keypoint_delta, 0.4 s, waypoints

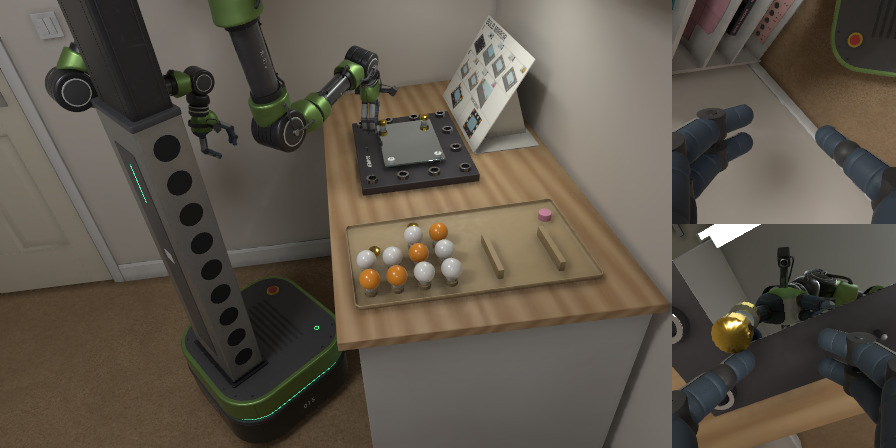R 27 723 1433, 0 100 0, -28 0 -96, 46, tips 0 -30 145, 12 33 146, -12 33 146. L -453 752 1447, 30 92 25, -70 39 -60, 46, tips 0 32 145, 12 -31 147, -12 -30 147. Base. Camera 1594, -7 61 79, 99 12 0

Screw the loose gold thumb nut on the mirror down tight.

R527500518502500505499500494t500495500i500500500m500501500 L501500501497502496503499502t500501500i500500500m500500500 B500500500
